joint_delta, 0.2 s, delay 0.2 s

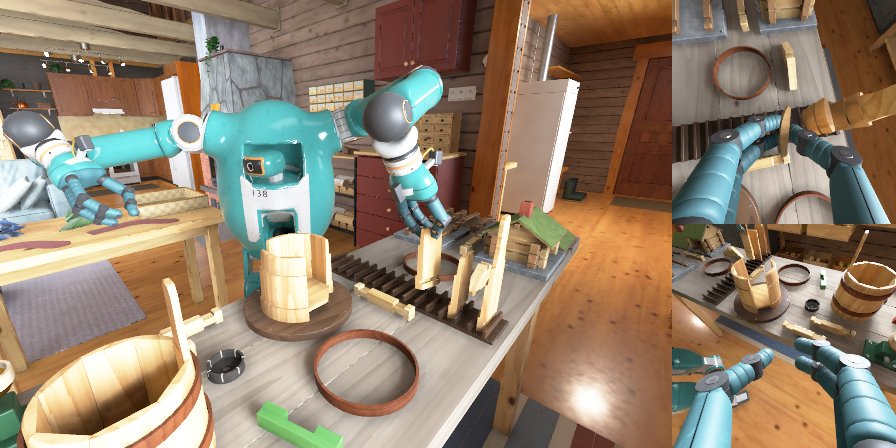R joints 20 79 2 113 115 -65 50, 426 -277 207, 31 70 -64, 91 -41 0, 23, tips 0 -20 146, 12 19 147, -12 20 147. L joints 108 49 -102 70 -81 101 62, 525 302 167, -20 46 -87, 91 41 1, 4, tips 0 11 145, 12 -10 147, -12 -10 146. Torso joints 480. Base. Camera 1045 46 364, -94 14 -31, 15 99 -1

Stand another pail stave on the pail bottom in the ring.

R500500500500500500500501t500500500i500501500m500500500 L538519492624460456432496t500471482i500524488m500522488 B500500500
